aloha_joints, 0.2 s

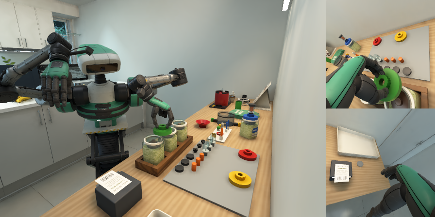R joints 119 37 -66 103 -103 105 -119, 500 -95 367, 0 0 -100, 100 0 0, 96, tips 15 -12 123, 21 106 124, 4 106 125, -13 107 122, -28 104 102. L joints 133 52 -108 115 83 -116 132, 469 266 211, 1 0 -100, -20 -98 -1, 30, tips 15 -25 124, 24 -69 125, 6 -70 125, -10 -43 56, -22 -42 51. Torso joints 190. Base. Camera 1147 64 491, -92 28 -27, 29 96 -1
[2.323, 0.910, -1.891, 2.005, 1.457, -2.018, 2.305, 0.31, 0.015, -0.025, 0.124, 0.024, -0.069, 0.125, 0.006, -0.070, 0.125, -0.010, -0.043, 0.056, -0.022, -0.042, 0.051, 2.072, 0.641, -1.145, 1.794, -1.796, 1.840, -2.077, 1.00, 0.015, -0.012, 0.123, 0.021, 0.106, 0.124, 0.004, 0.106, 0.125, -0.013, 0.107, 0.122, -0.028, 0.104, 0.102, 0.190, 0.000, 0.000, 0.000]

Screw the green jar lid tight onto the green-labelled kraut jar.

[2.394, 0.796, -1.958, 1.998, 1.605, -2.001, 2.475, 0.15, 0.016, -0.047, 0.117, 0.022, -0.057, 0.122, 0.006, -0.059, 0.121, -0.010, -0.043, 0.056, -0.021, -0.041, 0.051, 2.075, 0.638, -1.145, 1.792, -1.795, 1.841, -2.077, 1.00, 0.015, -0.012, 0.123, 0.021, 0.106, 0.124, 0.004, 0.106, 0.125, -0.013, 0.107, 0.122, -0.028, 0.104, 0.102, 0.189, 0.000, 0.000, 0.000]
